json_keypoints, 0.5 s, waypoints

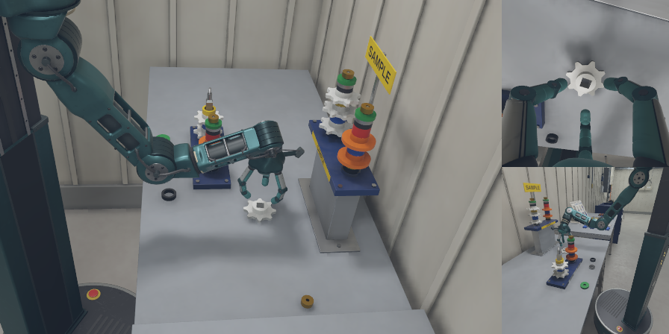R 461 289 76, 0 1 -100, 16 -99 -1, 66, tips 0 -41 152, 36 21 153, -36 21 152. Base. Camera 728 -744 995, -22 75 -62, 93 35 9
{"arm": {"points": [462.0, 288.0, 195.7, 454.6, 331.2, 76.0, 468.3, 246.7, 75.3], "thumb": [0.0, -40.9, 152.1], "index": [35.8, 20.7, 152.5], "middle": [-35.6, 20.5, 152.4]}, "base": [0.0, 0.0, 0.000]}

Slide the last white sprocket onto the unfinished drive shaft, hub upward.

{"arm": {"points": [461.7, 288.5, 181.1, 455.2, 327.1, 61.0, 467.1, 249.4, 61.1], "thumb": [0.0, -36.9, 152.1], "index": [31.8, 17.7, 152.5], "middle": [-31.6, 18.5, 152.4]}}
